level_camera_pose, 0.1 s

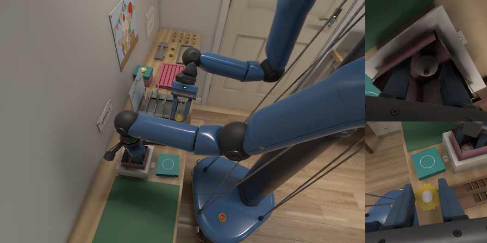R 28 562 481, -17 68 -71, -97 0 23, 37. L -133 684 358, 0 100 0, -62 0 79, 44. Base. Camera 724, 6 78 63, 100 -7 0
R507640370483568429403500523037 L467671340500600500438500579044 B500500500

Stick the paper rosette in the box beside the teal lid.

R504644361488568428401500516036 L467660339500600500438500579044
